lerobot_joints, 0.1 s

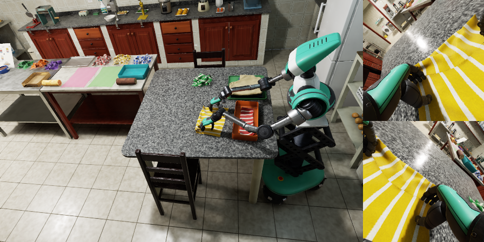R joints 53 15 -40 74 15 -72 37, 656 -107 799, -1 0 -100, 100 -6 -1, 44, tips 15 17 124, 21 77 125, 4 76 125, -13 77 122, -27 79 109. L joints 58 15 -42 65 25 -63 25, 686 111 799, 1 0 -100, -99 11 -1, 44, tips 15 -17 124, 21 -76 125, 4 -77 125, -13 -77 122, -28 -79 109. Torso joints 224. Base. Camera 447 1394 2109, 24 -70 -68, -97 -21 -13
{"right_j1.pos": 52.5, "right_j2.pos": 14.9, "right_j3.pos": -40.2, "right_j4.pos": 74.3, "right_j5.pos": 15.4, "right_j6.pos": -72.3, "right_j7.pos": 37.2, "right_grip.pos": 46, "right_thumb_x.pos": 15.1, "right_thumb_y.pos": 17.2, "right_thumb_z.pos": 124.3, "right_index_x.pos": 20.9, "right_index_y.pos": 76.6, "right_index_z.pos": 125.2, "right_middle_x.pos": 3.9, "right_middle_y.pos": 76.2, "right_middle_z.pos": 125.3, "right_ring_x.pos": -12.9, "right_ring_y.pos": 77.2, "right_ring_z.pos": 121.9, "right_little_x.pos": -27.1, "right_little_y.pos": 78.8, "right_little_z.pos": 109.4, "left_j1.pos": 58.1, "left_j2.pos": 15.2, "left_j3.pos": -42.5, "left_j4.pos": 64.5, "left_j5.pos": 25.3, "left_j6.pos": -63.3, "left_j7.pos": 24.9, "left_grip.pos": 46, "left_thumb_x.pos": 15.2, "left_thumb_y.pos": -17.2, "left_thumb_z.pos": 124.3, "left_index_x.pos": 21.0, "left_index_y.pos": -76.4, "left_index_z.pos": 125.5, "left_middle_x.pos": 4.2, "left_middle_y.pos": -76.6, "left_middle_z.pos": 125.2, "left_ring_x.pos": -12.7, "left_ring_y.pos": -77.3, "left_ring_z.pos": 121.5, "left_little_x.pos": -27.5, "left_little_y.pos": -79.4, "left_little_z.pos": 109.1, "t1.pos": 224.2, "forward.pos": 0.0, "left.pos": 0.0, "turn_left.pos": 0.0}

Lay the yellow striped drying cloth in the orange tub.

{"right_j1.pos": 51.9, "right_j2.pos": 15.1, "right_j3.pos": -40.2, "right_j4.pos": 74.5, "right_j5.pos": 15.1, "right_j6.pos": -71.3, "right_j7.pos": 37.5, "right_grip.pos": 46, "right_thumb_x.pos": 15.2, "right_thumb_y.pos": 17.1, "right_thumb_z.pos": 124.3, "right_index_x.pos": 20.9, "right_index_y.pos": 76.8, "right_index_z.pos": 125.2, "right_middle_x.pos": 3.8, "right_middle_y.pos": 75.6, "right_middle_z.pos": 125.3, "right_ring_x.pos": -12.9, "right_ring_y.pos": 77.0, "right_ring_z.pos": 121.8, "right_little_x.pos": -27.2, "right_little_y.pos": 79.4, "right_little_z.pos": 109.4, "left_j1.pos": 58.0, "left_j2.pos": 14.9, "left_j3.pos": -42.4, "left_j4.pos": 64.0, "left_j5.pos": 25.2, "left_j6.pos": -63.2, "left_j7.pos": 25.3, "left_grip.pos": 47, "left_thumb_x.pos": 15.4, "left_thumb_y.pos": -17.0, "left_thumb_z.pos": 124.3, "left_index_x.pos": 20.9, "left_index_y.pos": -77.2, "left_index_z.pos": 125.5, "left_middle_x.pos": 4.4, "left_middle_y.pos": -76.1, "left_middle_z.pos": 125.3, "left_ring_x.pos": -12.8, "left_ring_y.pos": -77.9, "left_ring_z.pos": 121.5, "left_little_x.pos": -27.6, "left_little_y.pos": -79.9, "left_little_z.pos": 109.2, "t1.pos": 224.2, "forward.pos": 0.1, "left.pos": 0.0, "turn_left.pos": 0.0}
